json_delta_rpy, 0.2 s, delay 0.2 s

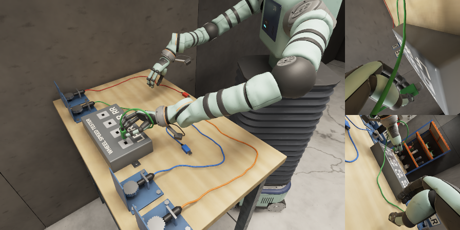R 566 148 94, 33 14 -93, 51 81 30, 30, tips 13 18 104, 18 60 105, 4 60 105. L 624 456 100, 77 55 -33, -60 79 -8, 13, tips 12 -25 104, 17 -50 106, 3 -51 104. Base. Camera 437 946 546, 6 -79 -61, -100 -5 -3

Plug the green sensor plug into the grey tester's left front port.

{"left": {"position": {"x": 0.4, "y": -0.1, "z": -6.2}, "grip": 0.01}}
